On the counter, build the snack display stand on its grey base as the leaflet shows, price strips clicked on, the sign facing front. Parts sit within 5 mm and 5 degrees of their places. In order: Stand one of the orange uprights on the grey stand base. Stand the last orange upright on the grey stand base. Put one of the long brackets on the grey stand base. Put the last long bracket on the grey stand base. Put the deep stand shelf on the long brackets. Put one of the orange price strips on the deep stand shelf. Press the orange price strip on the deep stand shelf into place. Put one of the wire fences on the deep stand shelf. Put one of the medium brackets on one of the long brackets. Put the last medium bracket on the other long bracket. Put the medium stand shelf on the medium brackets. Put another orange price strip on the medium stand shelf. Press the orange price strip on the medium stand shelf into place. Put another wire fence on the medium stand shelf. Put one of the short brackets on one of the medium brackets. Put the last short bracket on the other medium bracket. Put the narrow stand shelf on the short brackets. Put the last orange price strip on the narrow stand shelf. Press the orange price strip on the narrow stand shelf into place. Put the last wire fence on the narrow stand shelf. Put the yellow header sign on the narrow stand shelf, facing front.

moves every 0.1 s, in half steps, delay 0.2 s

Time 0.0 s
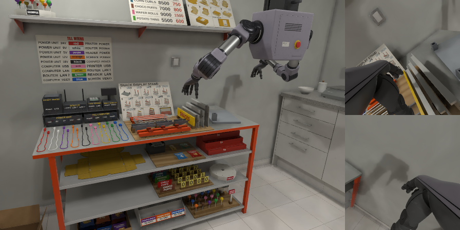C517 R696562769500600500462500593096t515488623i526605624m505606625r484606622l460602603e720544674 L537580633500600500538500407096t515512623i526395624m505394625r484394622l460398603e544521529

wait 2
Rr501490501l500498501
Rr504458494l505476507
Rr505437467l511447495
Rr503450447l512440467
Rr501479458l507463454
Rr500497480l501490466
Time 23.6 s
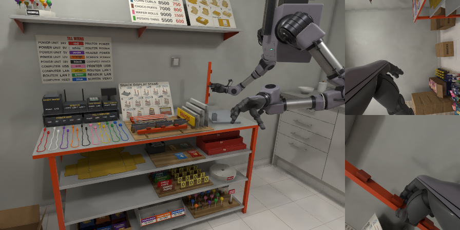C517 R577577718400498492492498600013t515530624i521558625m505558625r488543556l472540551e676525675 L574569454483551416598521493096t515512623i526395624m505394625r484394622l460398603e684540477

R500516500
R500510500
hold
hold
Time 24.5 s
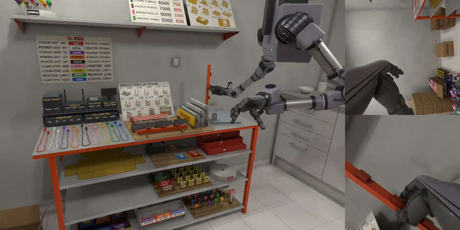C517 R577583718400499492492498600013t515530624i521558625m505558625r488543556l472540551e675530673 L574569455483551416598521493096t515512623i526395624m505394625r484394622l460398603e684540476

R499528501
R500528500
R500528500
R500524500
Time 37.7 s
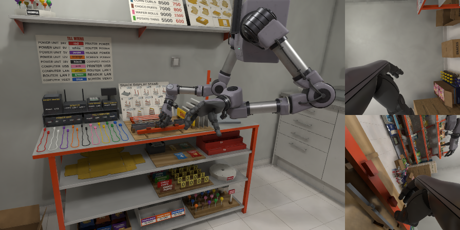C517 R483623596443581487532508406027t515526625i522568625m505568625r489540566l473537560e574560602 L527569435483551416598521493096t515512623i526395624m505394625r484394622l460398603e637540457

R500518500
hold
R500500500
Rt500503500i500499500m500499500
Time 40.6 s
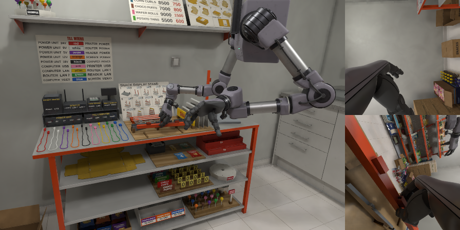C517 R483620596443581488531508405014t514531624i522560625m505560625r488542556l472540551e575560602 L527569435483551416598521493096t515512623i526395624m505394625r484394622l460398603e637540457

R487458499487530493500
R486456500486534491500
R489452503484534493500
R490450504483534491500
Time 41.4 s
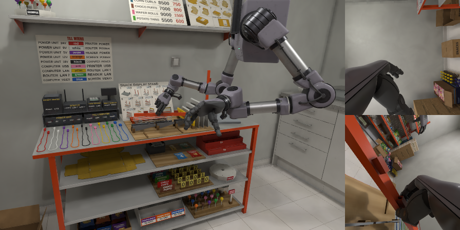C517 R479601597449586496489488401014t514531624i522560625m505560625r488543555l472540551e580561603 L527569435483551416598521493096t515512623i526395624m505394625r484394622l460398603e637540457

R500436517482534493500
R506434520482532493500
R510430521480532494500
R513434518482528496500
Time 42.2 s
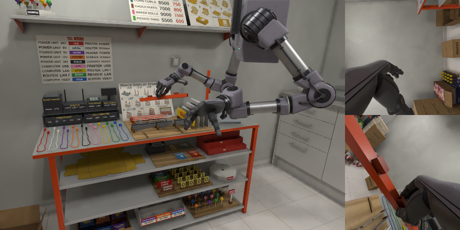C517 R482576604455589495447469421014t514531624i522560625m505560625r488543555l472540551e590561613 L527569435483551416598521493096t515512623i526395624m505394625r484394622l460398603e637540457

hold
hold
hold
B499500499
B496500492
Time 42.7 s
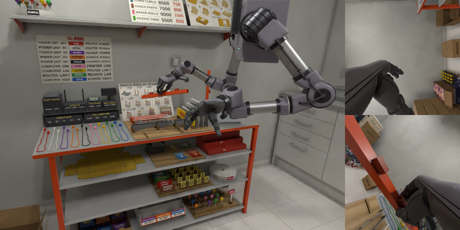C517 R483572605456590495443467425014t514531624i522560625m505560625r488543555l472540551e592560615 L527569435483551416598521493096t515512623i526395624m505394625r484394622l460398603e637540457

B490500480
B483500465
Rt508541478i498477489m500478487 B476501451
B471501440
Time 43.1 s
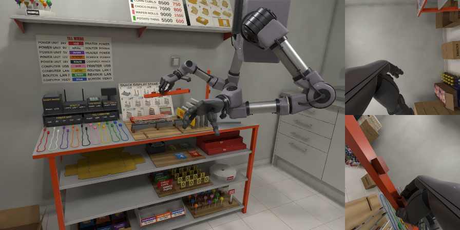C517 R488572609456590496440467427014t514531624i522560625m505560625r488543555l472540551e596560615 L526569438480551417597521490096t515512623i526395624m505394625r484394622l460398603e637540456

B467502430
B465502427
B463502423
B464502425
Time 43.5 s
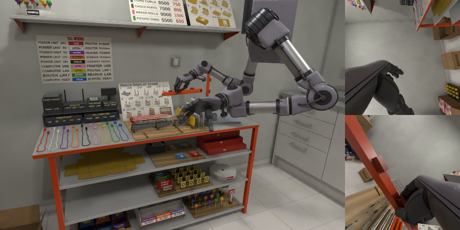C517 R515572625456590504428467439014t516531624i522560625m505559624r488543555l472540551e620560613 L522569450466551421594521473096t515512623i526395624m505394625r484394622l460398603e635540449

R500500500 B467502431
B470502438
B475501448
B482501461
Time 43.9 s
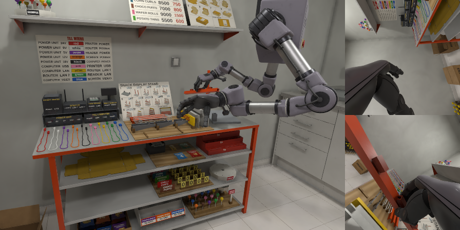C517 R550572638457589513417467456014t516531624i522560625m505559624r488543555l472540551e651560603 L520569465450551430586521453096t515512623i526395624m505394625r484394622l460398603e630540440

Rt505542478m500479489 B489501475
hold
hold
hold
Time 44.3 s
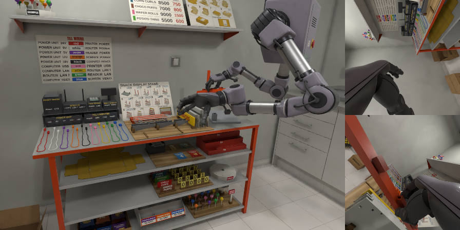C517 R568572641459590518413467464014t516531624i522560625m505559625r488543555l472540551e666560595 L520569472443551436581521445096t515512623i526395624m505394625r484394622l460398603e626540435

hold
hold
R500498500496504501500
R499498501490510504500
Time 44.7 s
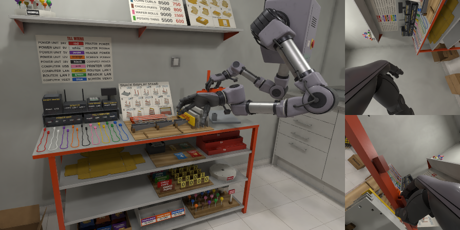C517 R567572641459590518413467464014t516531624i522560625m505559625r488543555l472540551e666560595 L520569472443551436581521445096t515512623i526395624m505394625r484394622l460398603e626540435

R500500503484516504500
R503500503480520506500
R504500504476522507500
R504500507475526508500
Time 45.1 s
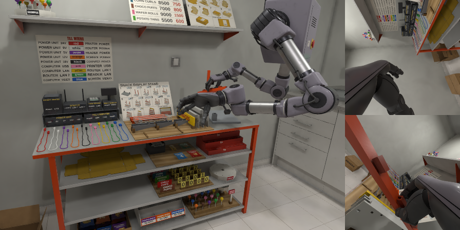C517 R567572641458590514411463474014t516531624i522560625m505559625r488543555l472540551e667560594 L520569472443551436581521445096t515512623i526395624m505394625r484394622l460398603e626540435

R504500507473526507500
R503502506475526506500
R506502508473528507500
R506500508473526507500t505541478m500479488
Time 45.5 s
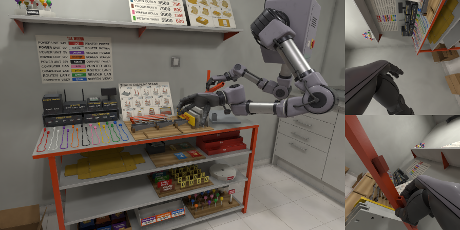C517 R568572642456589504410456498014t516531624i522560625m505559625r488543555l472540551e671560593 L520569472443551436581521445096t515512623i526395624m505394625r484394622l460398603e626540435

R508500508473526507500
R508500508473526507500
R508500508475526508500
R510500510476526507500
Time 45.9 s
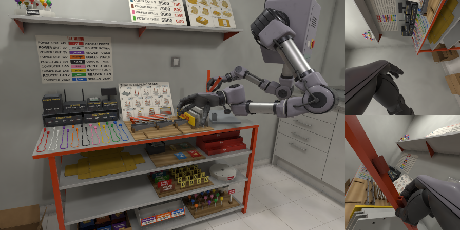C517 R569572644451587496415454525014t515531624i522560625m505560625r488543555l472540551e674560591 L520569472443551436581521445096t515512623i526395624m505394625r484394622l460398603e626540435

R511500511473526507500
R511500511473526507500
R511502511473526507500
R513502510475526508500
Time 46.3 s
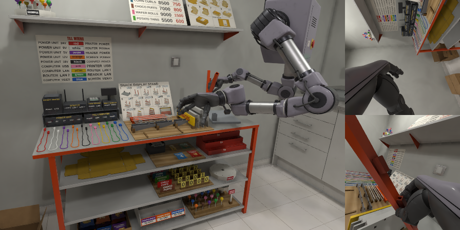C517 R571572645446583489424457548014t515531624i522560625m505560625r488543555l472540551e677560589 L520569472443551436581521445096t515512623i526395624m505394625r484394622l460398603e626540435

R513500510475524508500
R514500511475524508500
R514500514472526508500
R516500513473526510500
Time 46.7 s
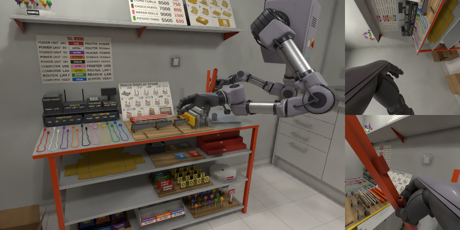C517 R573572647439577484437464569014t515531624i522560625m505560625r488543555l472540551e679560587 L520569472443551436581521445096t515512623i526395624m505394625r484394622l460398603e626540435

R516500513475526508500
R517500514475526508500
R517500514473526510500
R520502514475526508500
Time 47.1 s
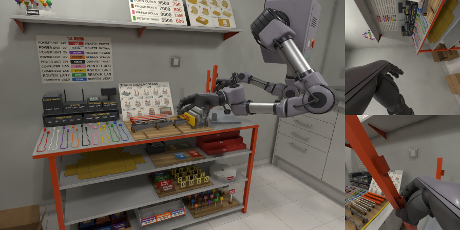C517 R576572650431570482453476585014t515531624i522560625m505560625r488543555l472540551e682560585 L520569472443551436581521445096t515512623i526395624m505394625r484394622l460398603e626540435

R520504514475526508500
R520502514476526510500
R517502514479524507500
R516504513482520507500
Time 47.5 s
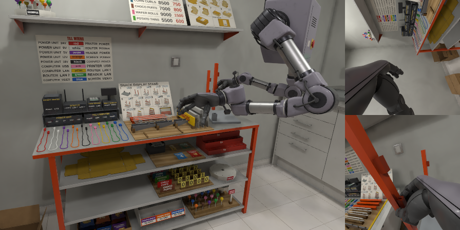C517 R580573653423562483471491595014t515531624i522560625m505560625r488543555l472540551e684559584 L520569472443551436581521445096t515512623i526395624m505394625r484394622l460398603e626540435

R513506510486516506500
R511506509489512503500
R507504504
hold
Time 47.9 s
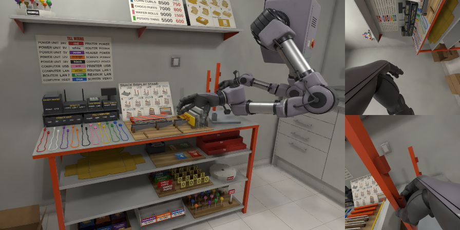C517 R583573656418556486485502599014t515531624i522560625m505560625r488543555l472540551e686559583 L520569472443551436581521445096t515512623i526395624m505394625r484394622l460398603e626540435

hold
hold
hold
hold
hold
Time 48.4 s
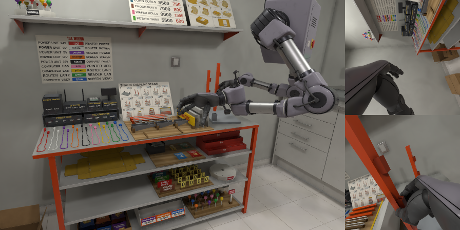C517 R584574656418556487486504599014t515531624i522560625m505560625r488543555l472540551e687559583 L520569472443551436581521445096t515512623i526395624m505394625r484394622l460398603e626540435

hold
hold
Rm500478487
hold
R497498500
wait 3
R501512501
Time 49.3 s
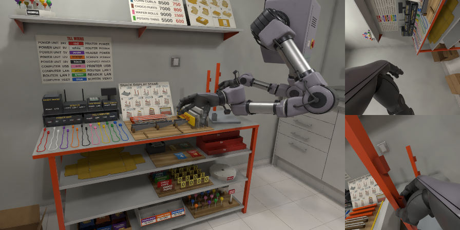C517 R583574656418556487486504599014t515531624i522560625m505560625r488543555l472540551e686559583 L520569472443551436581521445096t515512623i526395624m505394625r484394622l460398603e626540435

R501526501501498499500
R501528501
R500524500
R500520500
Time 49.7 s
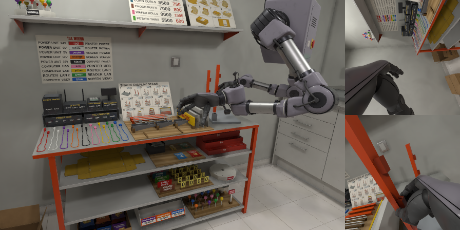C517 R583577656419557486485503599014t515531624i522560625m505560625r488543555l472540551e686559583 L520569472443551436581521445096t515512623i526395624m505394625r484394622l460398603e626540435

R500518500
R500510500
hold
R500500500
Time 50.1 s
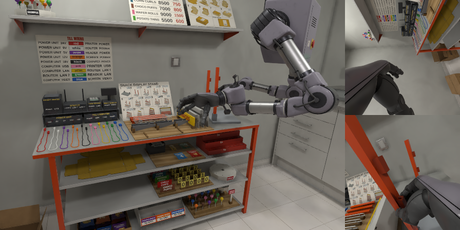C517 R583581656419557486485503599014t515531624i522560625m505560625r488543555l472540551e685559582 L520569472443551436581521445096t515512623i526395624m505394625r484394622l460398603e626540435

hold
R500502500
R500510500
R500520500
R500526500
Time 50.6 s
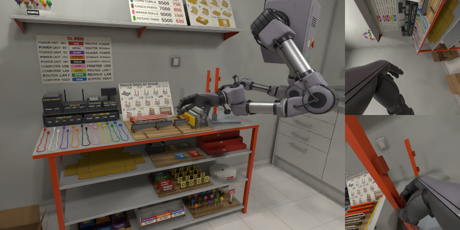C517 R583582656419557486485503599014t515531624i522560625m505560625r488543555l472540551e685559581 L520569472443551436581521445096t515512623i526395624m505394625r484394622l460398603e626540435

R500526500501500501500
R500528500
R500530500
R500530500
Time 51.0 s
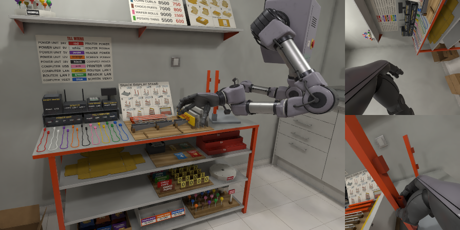C517 R583587656418556487485502599014t515531624i522560625m505559625r488543555l472540551e684560580 L520569472443551436581521445096t515512623i526395624m505394625r484394622l460398603e626540435

R500526500
R500524497
R500522497t505543476i498479490m500480489
hold
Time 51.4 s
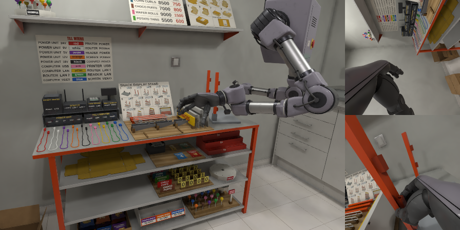C517 R584591657418556487485502599013t515531624i522559625m505559624r488543555l472540551e683560580 L520569472443551436581521445096t515512623i526395624m505394625r484394622l460398603e626540435

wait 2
R499504499t505533486i499483493m500484492
Rt501512497i500494498m500494498
Rt500499500i500501500m500500501
Rm500501500
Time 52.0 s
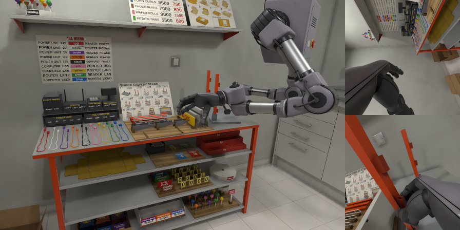C517 R583593656418556487485502599014t515531624i522559625m505559625r488543555l472540551e683560579 L520569472443551436581521445096t515512623i526395624m505394625r484394622l460398603e626540435

Ri500501500
Rt500500499i500501500m500501499
Rt500498500i500503500m500503500
Rt500495500i501507500m500507500r500499503l500499502
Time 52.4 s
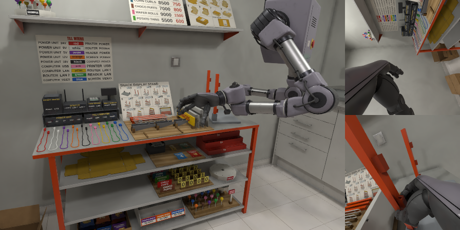C517 R583593656418556486485503599018t515528624i522561625m505561625r488543555l472540551e683561579 L520569472443551436581521445096t515512623i526395624m505394625r484394622l460398603e626540435

Rt500495500i501507500m500508500r500499505l500498505
Rt500497500m500505500r500499505l501498505
Rt500500501r500499506l500499505
Rr500499505l500500504
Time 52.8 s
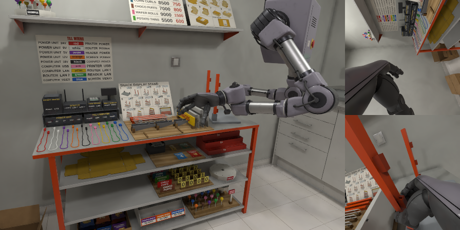C517 R583593656418556486485503599030t515523624i522568625m505568625r488542559l473538554e682561579 L520569472443551436581521445096t515512623i526395624m505394625r484394622l460398603e626540435

Rr500499504
hold
Rr500500501
R503498500r500500501
R517488503
R531478506
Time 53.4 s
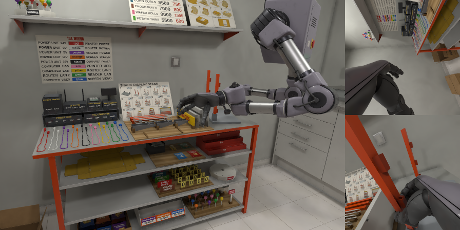C517 R583593656418556486485503599030t515524625i522569625m505569625r489540565l473538559e682561579 L520569472443551436581521445096t515512623i526395624m505394625r484394622l460398603e626540435

R542470511499500499500
R542466520499500496500
R530462547497502486500
R513460575496506476500t500504499m500499500
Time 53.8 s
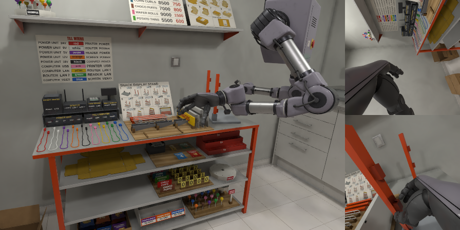C517 R589589657419557486486503599030t515524625i522569625m505569625r489540566l473538559e690558582 L520569472443551436581521445096t515512623i526395624m505394625r484394622l460398603e626540435

R498452595494510469500t500507499i500496500m500496500
R496450598494514466500
R500442593494516466500t500504500i500496500m500496500
R506436585494516466500t500503500i500496500m500496500
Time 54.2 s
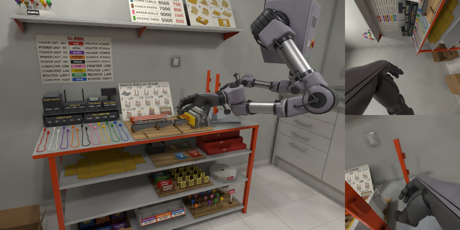C517 R593581671428568488490508599026t515527624i522568625m505568625r489540566l473538559e692553598 L520569472443551436581521445096t515512623i526395624m505394625r484394622l460398603e626540435

R511434571494514469500i500496500m500496500
R513436558494514475500i500499500m500499500
R513448538496512482500t501512496i500495498m500495498r500500498l500500499
R511462525497508486500t500499500i500501500m500501500r500499500l500499500
